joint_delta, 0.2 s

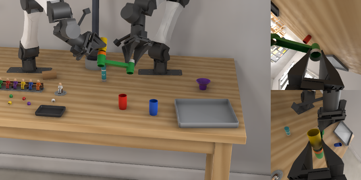R joints 36 24 76 64 41 68, 301 63 205, -30 72 -63, 52 67 52, 31. L joints 35 -34 135 43 111 63, 280 175 123, 65 -2 -76, -42 82 -39, 31. Camera 1973 258 768, -91 -3 -41, -4 100 0

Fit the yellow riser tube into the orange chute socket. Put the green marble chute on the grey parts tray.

R497501499498501500490 L500500500500500500490
